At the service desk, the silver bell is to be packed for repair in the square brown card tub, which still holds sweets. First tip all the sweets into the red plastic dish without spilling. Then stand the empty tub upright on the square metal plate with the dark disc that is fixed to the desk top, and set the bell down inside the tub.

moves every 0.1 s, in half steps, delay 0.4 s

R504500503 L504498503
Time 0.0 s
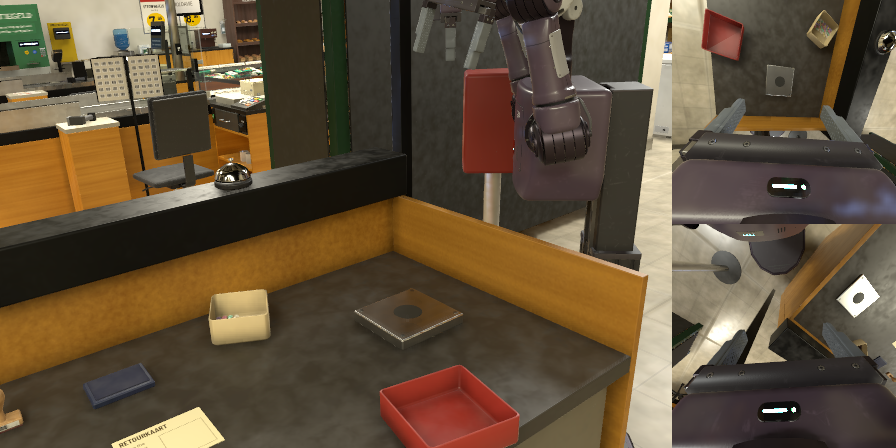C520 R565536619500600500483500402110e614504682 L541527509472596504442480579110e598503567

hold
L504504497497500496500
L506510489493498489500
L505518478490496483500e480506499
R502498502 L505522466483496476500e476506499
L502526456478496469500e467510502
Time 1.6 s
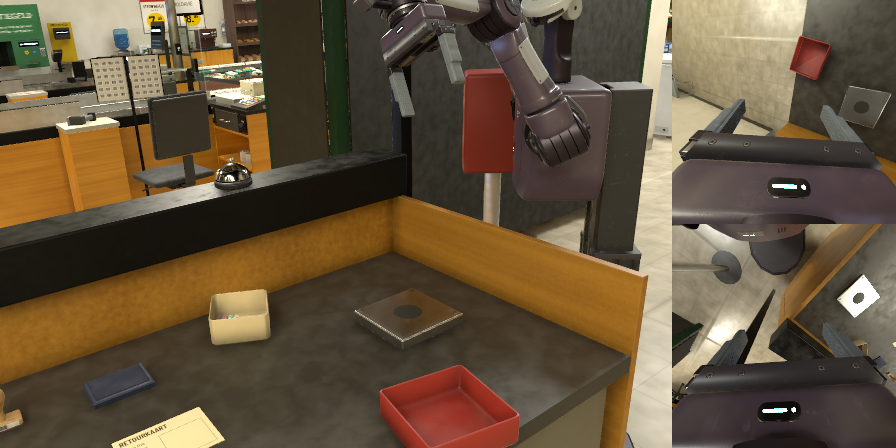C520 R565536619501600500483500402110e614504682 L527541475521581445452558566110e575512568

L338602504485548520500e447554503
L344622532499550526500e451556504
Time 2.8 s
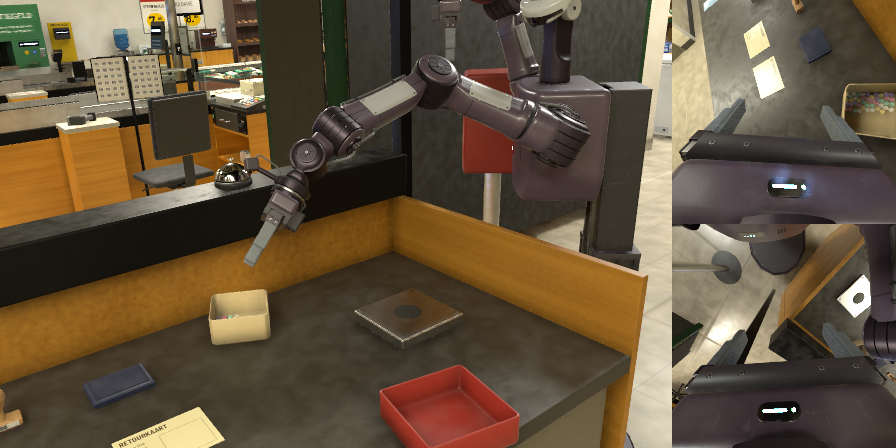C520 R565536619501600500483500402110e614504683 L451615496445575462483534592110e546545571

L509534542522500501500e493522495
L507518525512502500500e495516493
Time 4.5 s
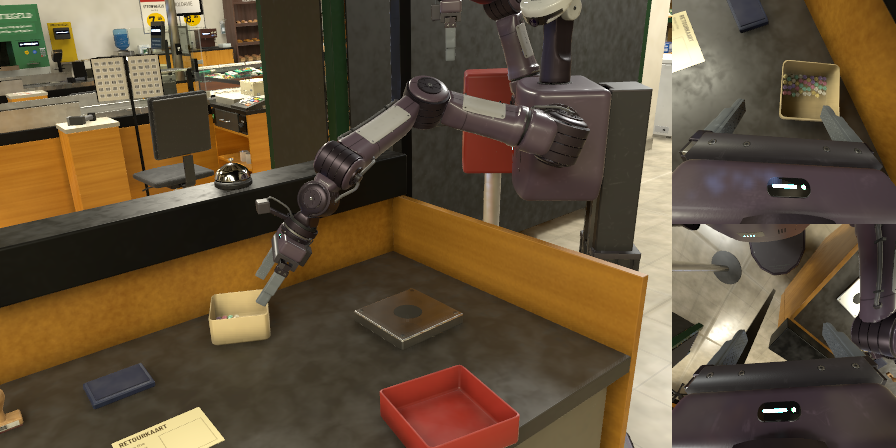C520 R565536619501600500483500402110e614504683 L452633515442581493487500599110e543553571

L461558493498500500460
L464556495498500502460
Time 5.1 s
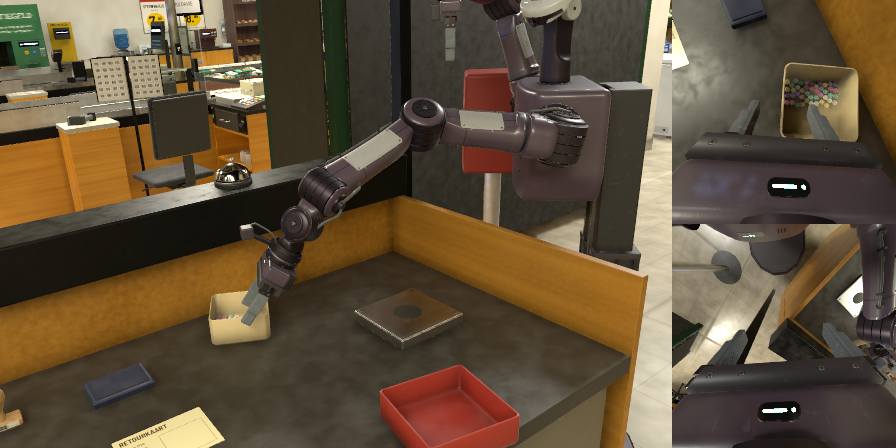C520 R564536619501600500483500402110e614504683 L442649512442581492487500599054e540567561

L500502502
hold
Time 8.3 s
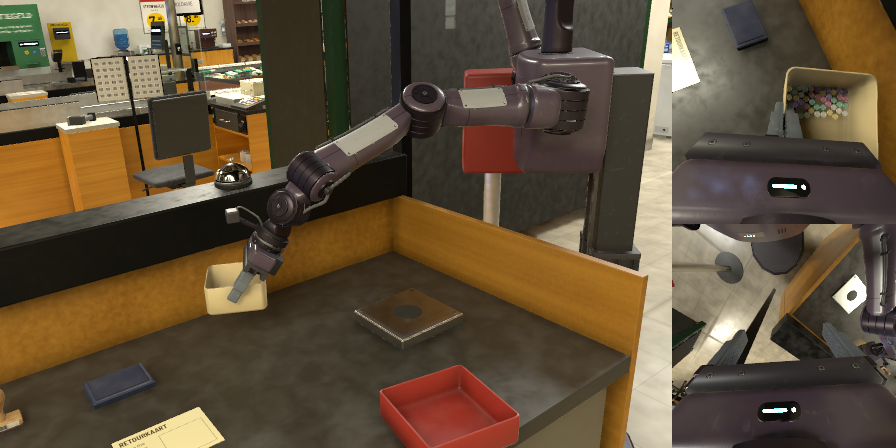C520 R565519619501600500483500402110e614487683 L439636511442581492487500599002e540554556

L589484441489498488500
L593482438487496488500
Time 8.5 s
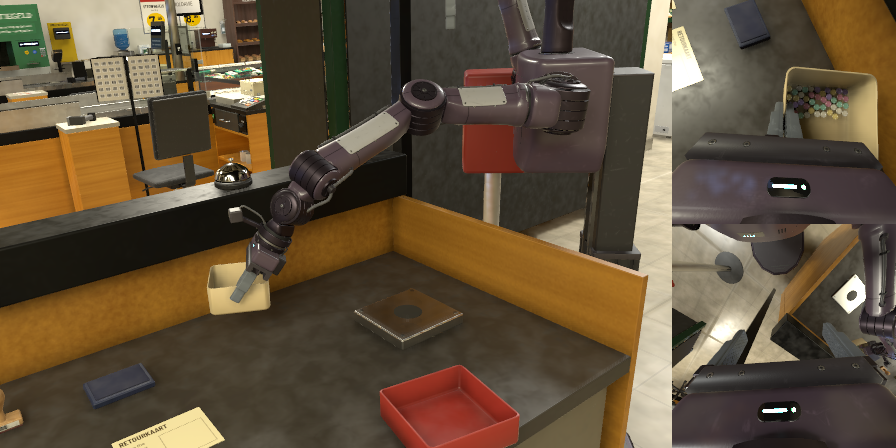C520 R565519619501600500483500402110e614487683 L442635509443582490486502599002e540553558

L593482438487496488500
L593484438488496486500
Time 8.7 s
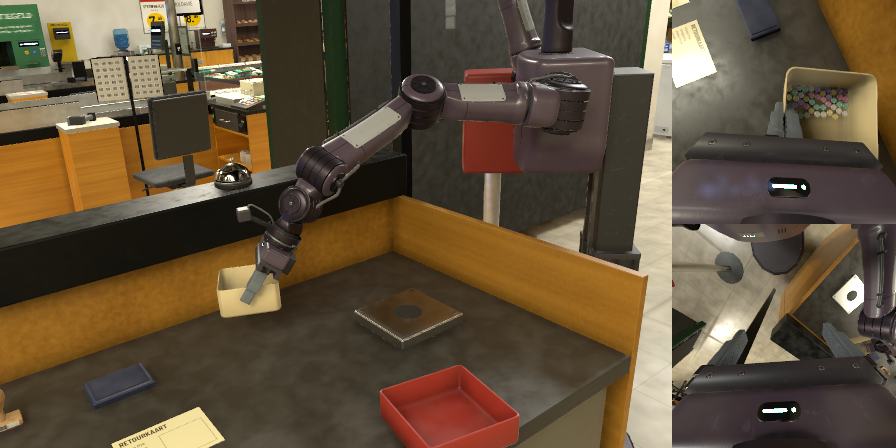C520 R565519619501600500483500402110e614487683 L450634504446583487486506599003e540550561

L593484438488498486500e502488498
L593484438487498488500
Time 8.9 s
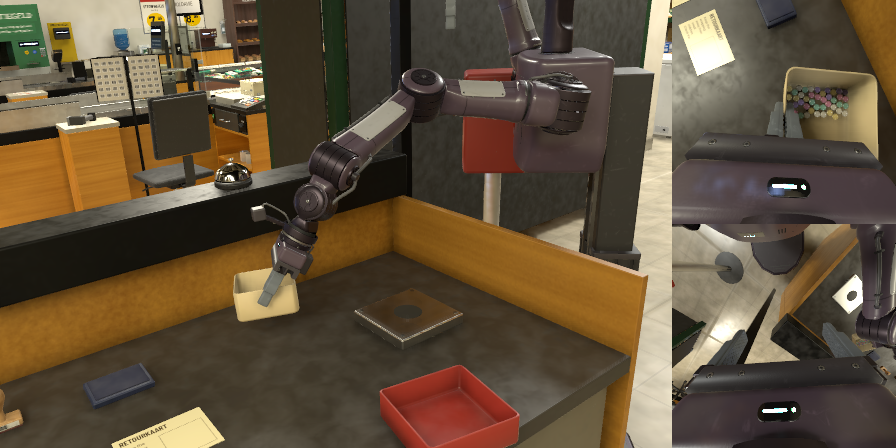C520 R565519619501600500483500402110e614487683 L460633497450585483485511598003e540547563

L593482436487496488500
L593482438490496487500
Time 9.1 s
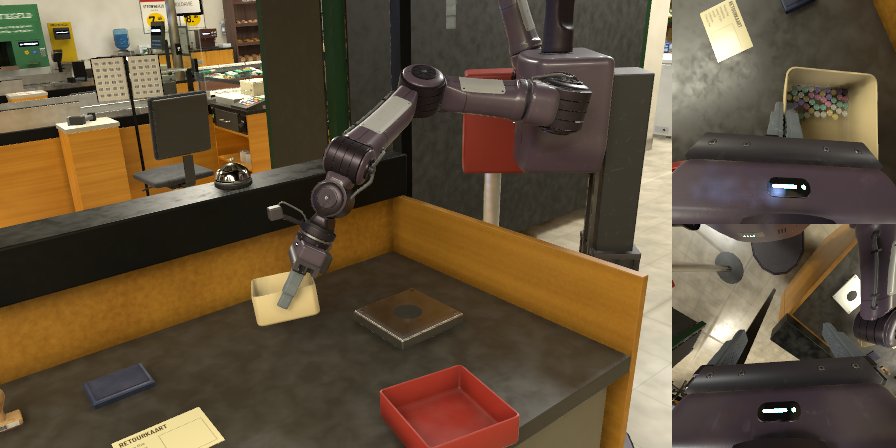C520 R565519619501600500483500402110e614487683 L470631490455586478485517597003e540546565

L593482438490496487500
L593484438487496488500
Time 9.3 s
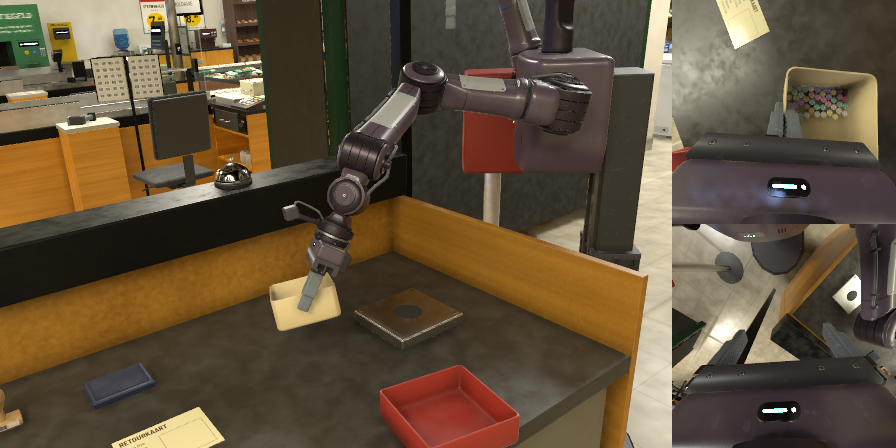C520 R565519619501600500483500402110e614487683 L480629483459587474485522596003e541544565

L593484438487498488500
L593482438487498488500
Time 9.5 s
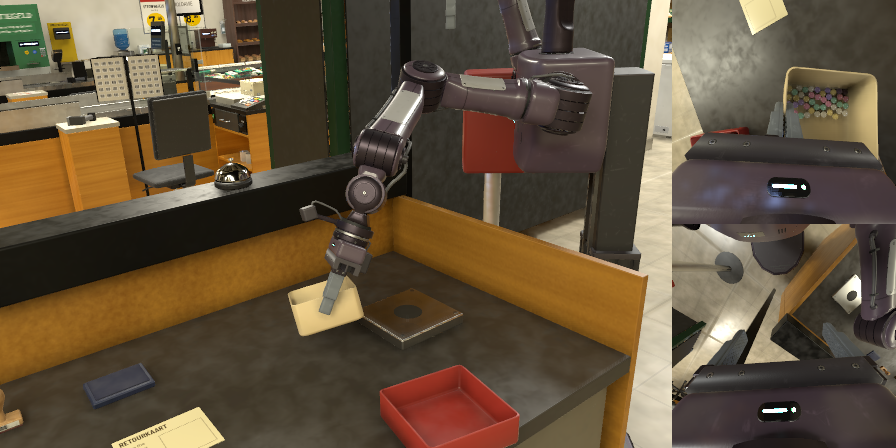C520 R565519619501600500483500402110e614487683 L490628476464588470485527595003e541544564

L593482438487496488500e500504474
L591482440487496488500
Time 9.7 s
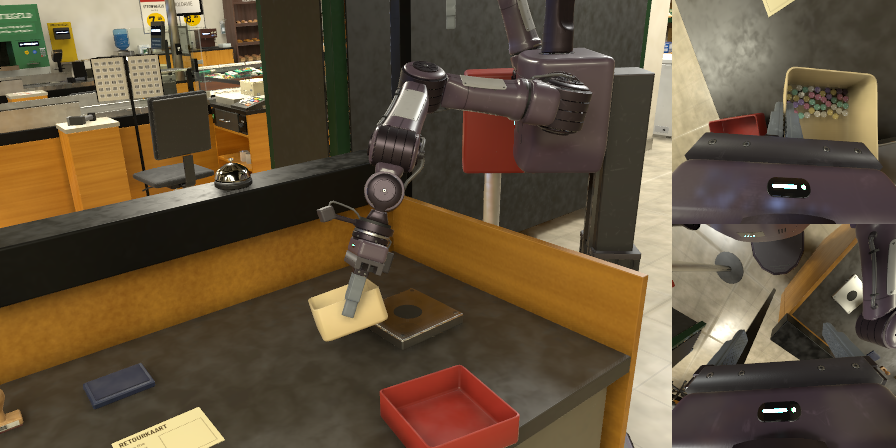C520 R565519619501600500483500402110e614487683 L500626469468588465485532594003e541545563

L593480440487498488500
L593480440489498488500
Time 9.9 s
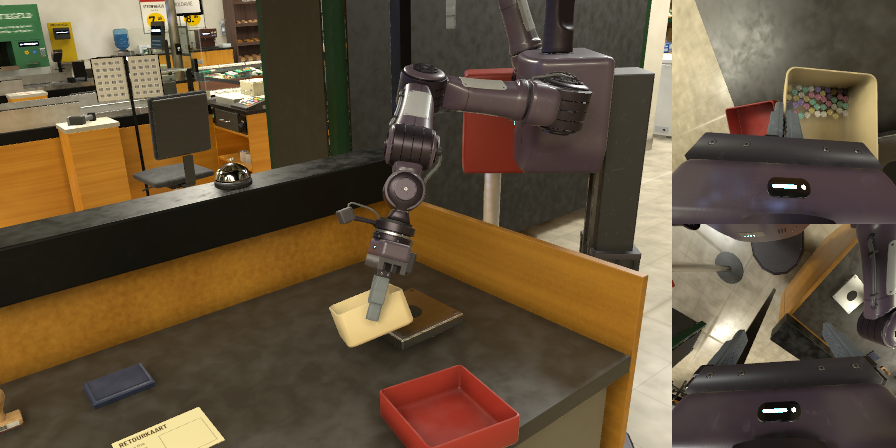C520 R565519619501600500483500402110e614487683 L510624462472588461486537592003e540546561

L593480438487496488500
L593482438488496486500
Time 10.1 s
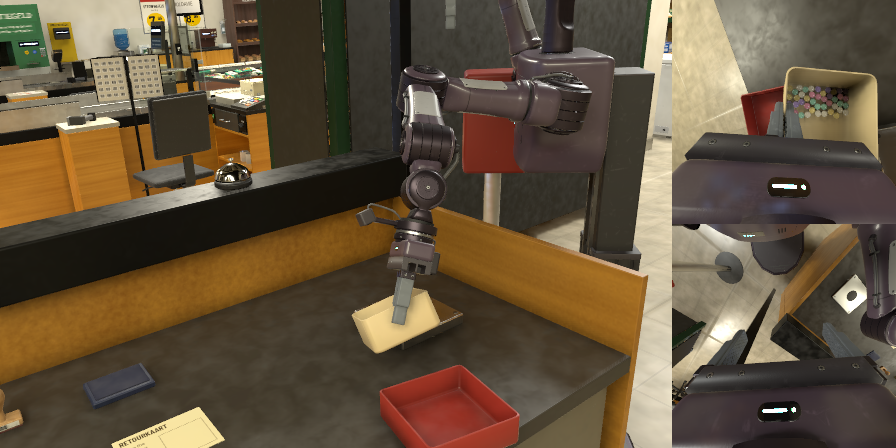C520 R565519619501600500483500402110e614486683 L520623455477587456487541590003e540546558

L591482438488496486500
L583480439484496484500
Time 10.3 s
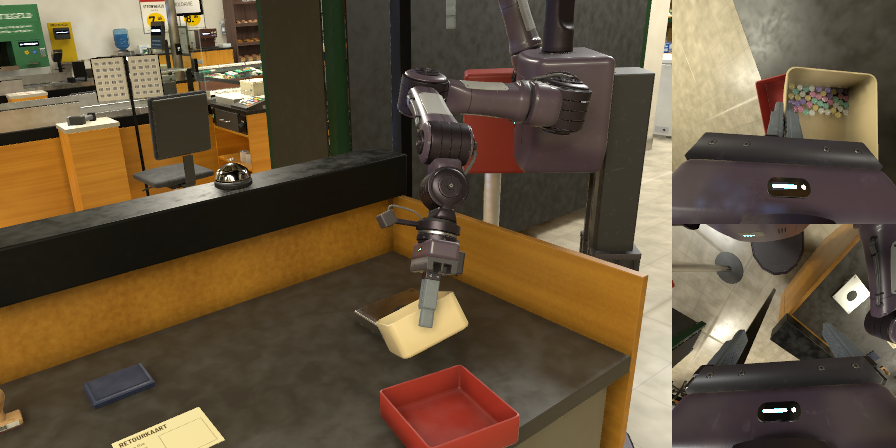C520 R565519619501600500483500402110e614486683 L530621448481586453488546588003e541547554

L566478446481496479500
L536480460477496475500
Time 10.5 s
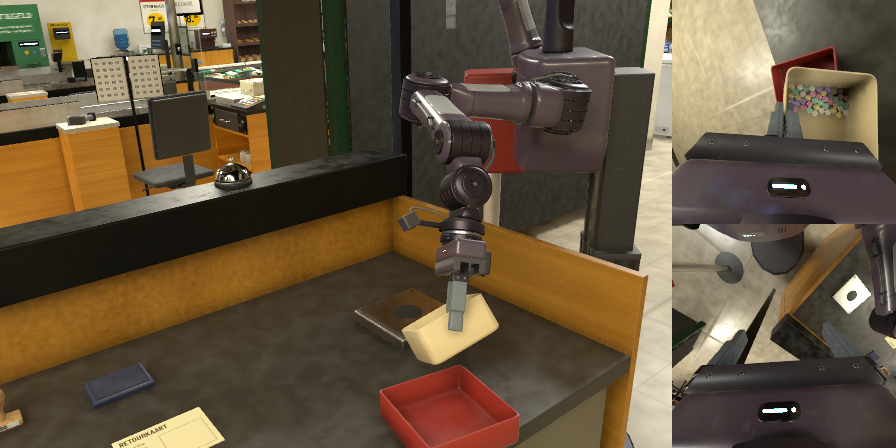C520 R565519619501600500483500402110e614486683 L540619441486585449489550586003e541549550

L503484478475496472500
L479488491476496470500
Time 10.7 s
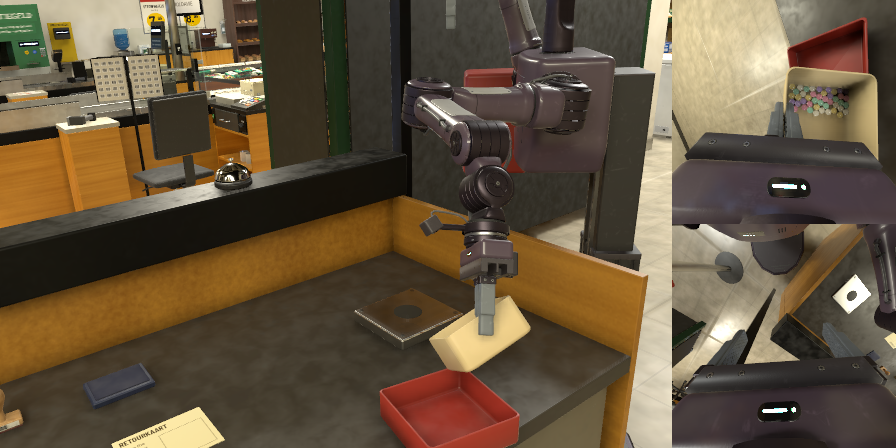C520 R565519619501600500483500402110e614486683 L549617434492582444491556583003e542552546

L468490498476496470500
L466494501477496473500e499546534
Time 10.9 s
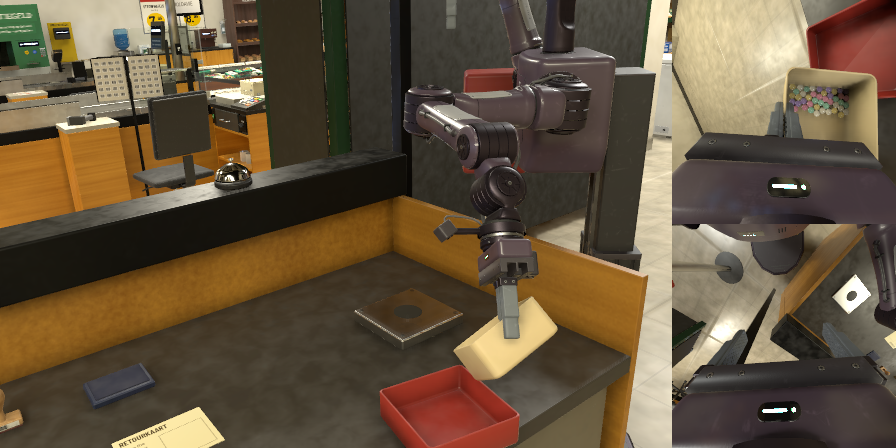C520 R565519619500600500483500402110e614486683 L554615429501578437496563578003e541556546

L467496504477496473500e502542531
L467498506478498471500
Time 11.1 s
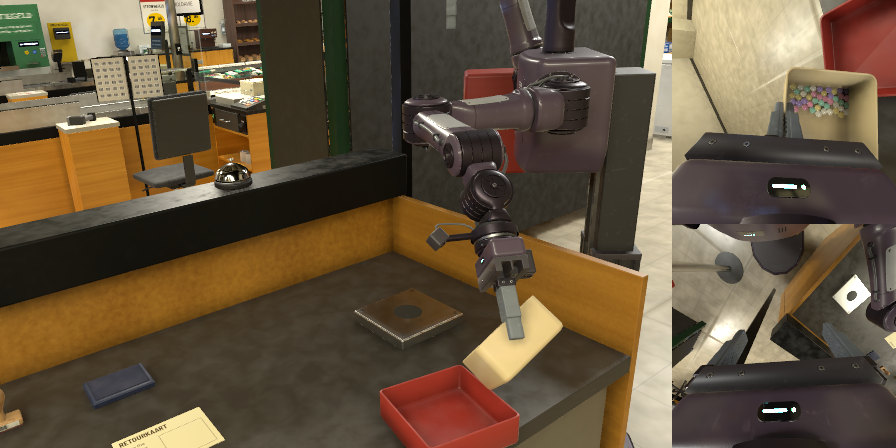C520 R565519619501600500483500402110e614486683 L552614427510571430503570572003e540562551

L467500508478498471500
L468500510477496473500
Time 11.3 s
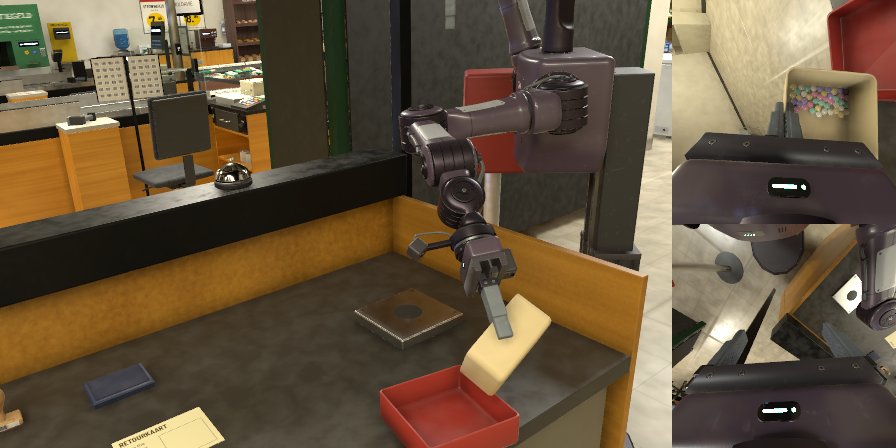C520 R564519619501600500483500402110e614487683 L548614427519563425509575565003e540567555

L470500514478498471500
L472500516478498471500
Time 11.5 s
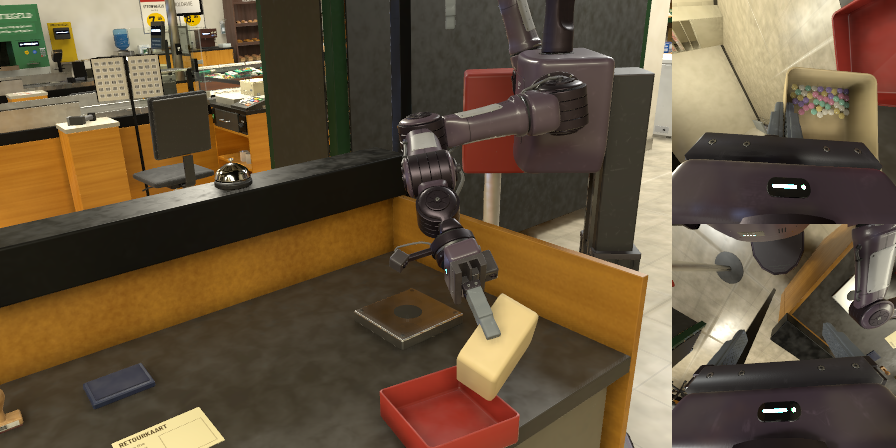C520 R565519619501600500483500402110e614487683 L544614428526554420518579559002e541572558

L473500519478498471500
L475498521478498471500
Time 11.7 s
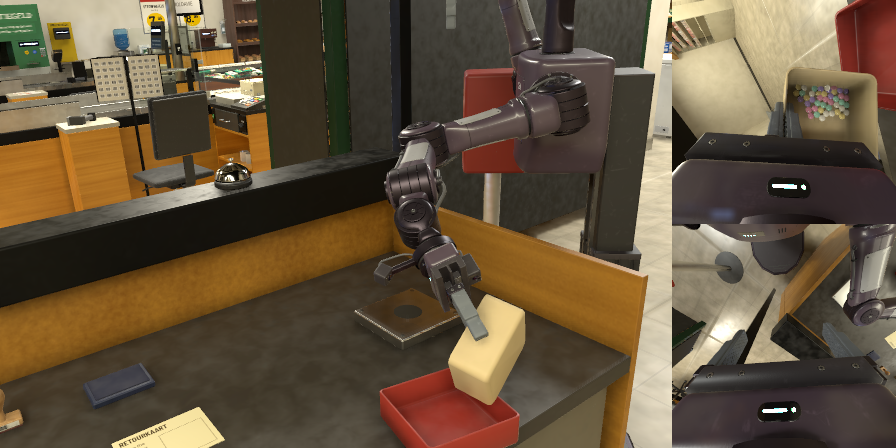C520 R565519619500600500483500402110e614487683 L540614428533544416525581553002e542577559

L477500521478498471500
L477502521478500471500
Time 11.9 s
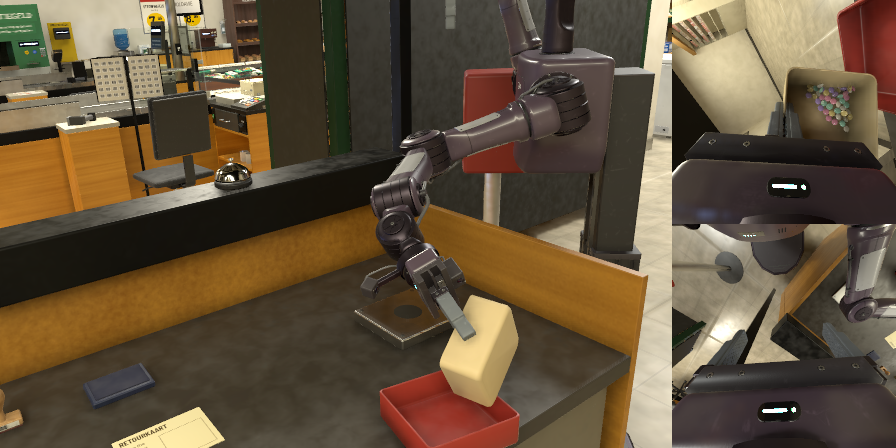C520 R565519619501600500483500402110e614487683 L536614430538533413535582546002e543582561

L477504521478500471500
L477506521478500469500
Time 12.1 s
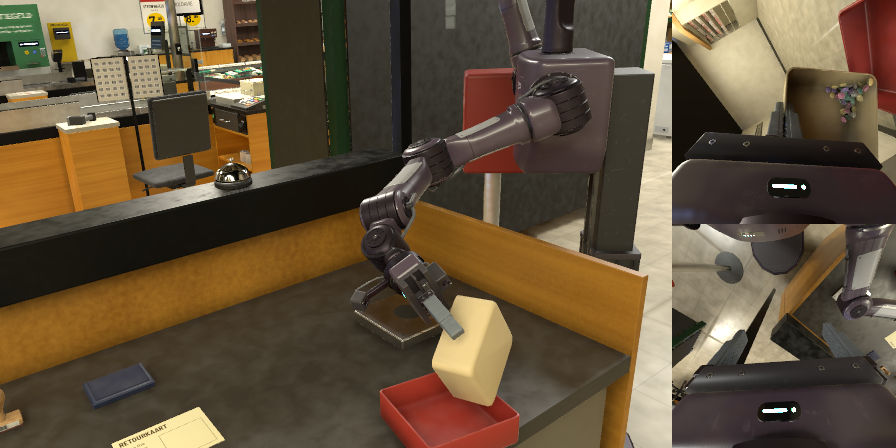C520 R565519619501600500483500402110e614487683 L533614432541521411544581539002e545586561

L477506521478500469500
L475506521480500471500
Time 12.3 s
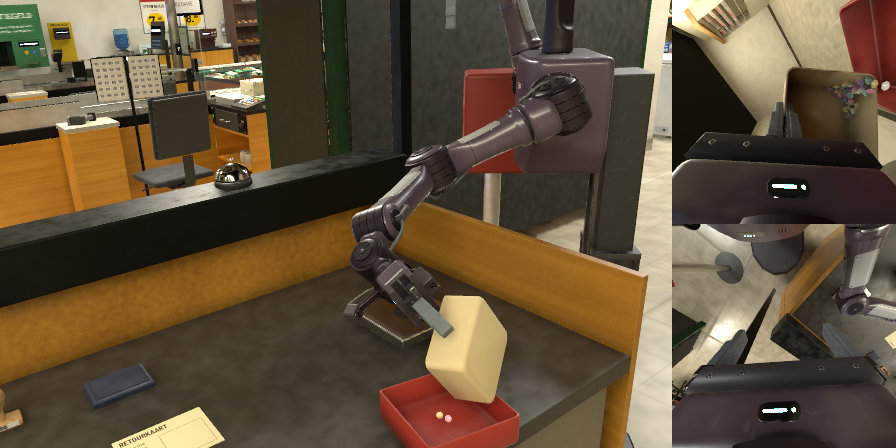C520 R565519619501600500483500402110e614487683 L530615434543509410552579533002e547591561

L475504521480500471500
L477506521479500473500
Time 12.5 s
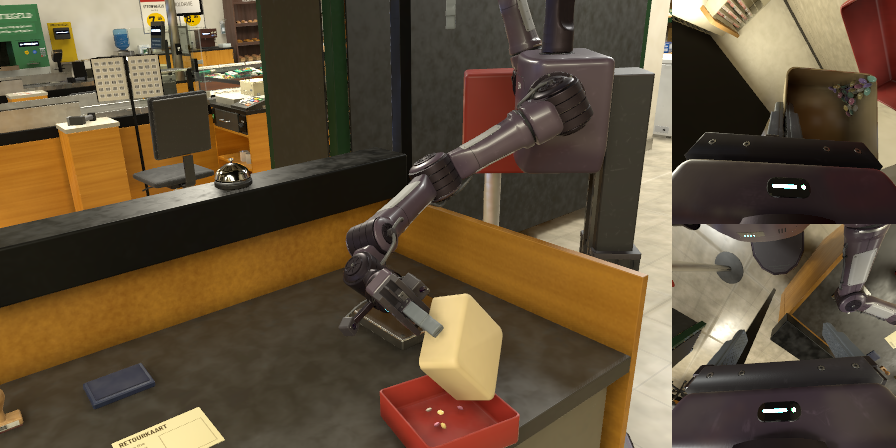C520 R565519619501600500483500402110e614487683 L527616436544496410562574526002e549594559

L481506520481500475500
L486502514486500482500
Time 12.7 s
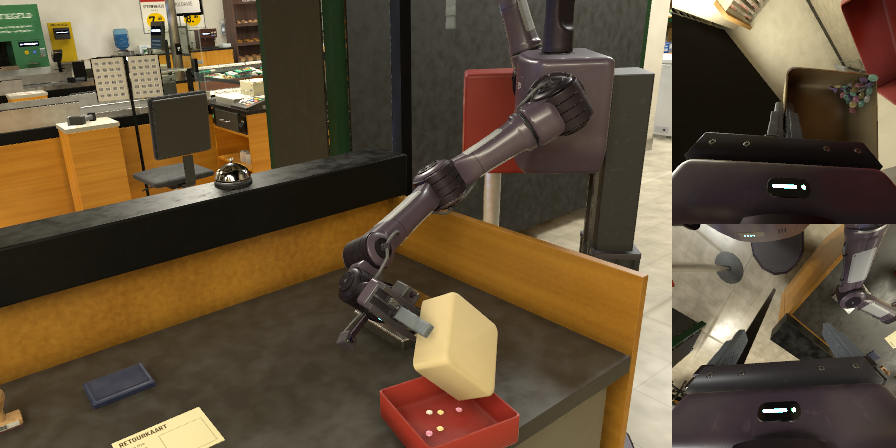C520 R565519619501600500483500402110e614487683 L524617438542484411570569521002e551597556

L493500509491500489500
L497498506495500493500
